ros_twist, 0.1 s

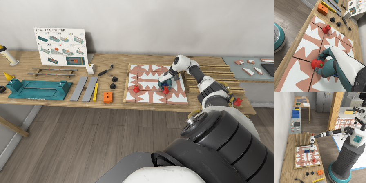R 366 -578 50, -23 -15 -96, 80 54 -27, 24, tips 16 27 124, 24 66 125, 7 67 125, -10 42 56, -22 41 51. Base. Head -40 50. Camera 50 -56 706, 49 -41 -77, -64 -77 0

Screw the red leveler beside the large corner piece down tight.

twist: {linear: {x: -0.002, y: 0.004, z: 0.000}, angular: {x: 0.01, y: -0.03, z: -0.42}}
gripper: {position: 0.009}
thumb: {thumb_x: 0.000, thumb_y: 0.000, thumb_z: 0.000}
index: {index_x: 0.000, index_y: 0.000, index_z: 0.000}
middle: {middle_x: 0.000, middle_y: 0.000, middle_z: 0.000}
ring: {ring_x: 0.000, ring_y: 0.000, ring_z: 0.000}
little: {little_x: 0.000, little_y: 0.000, little_z: 0.000}
cmd_vel: {linear: {x: 0.000, y: 0.000}, angular: {z: 0.00}}
head: {pan: 0.00, tilt: 0.00}
